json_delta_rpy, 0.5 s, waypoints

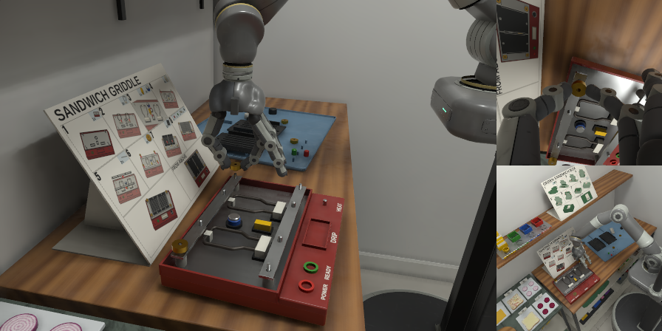R 593 249 962, 0 1 -100, -98 -17 0, 19, tips 0 -23 175, 30 99 175, 0 19 177, -30 99 175. Base. Camera 403 980 1301, 20 -89 -42, -97 -23 3

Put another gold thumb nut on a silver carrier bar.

{"arm": {"position": {"x": -0.4, "y": 1.5, "z": -6.2}, "rotation": {"roll": -0.4, "pitch": -0.2, "yaw": 0.5}, "grip": 0.03, "thumb": {"thumb_x": 0.0, "thumb_y": 7.7, "thumb_z": -2.4}, "index": {"index_x": 0.0, "index_y": -0.1, "index_z": 0.1}, "middle": {"middle_x": 0.0, "middle_y": -11.2, "middle_z": -4.0}, "ring": {"ring_x": 0.0, "ring_y": -0.2, "ring_z": 0.1}}}
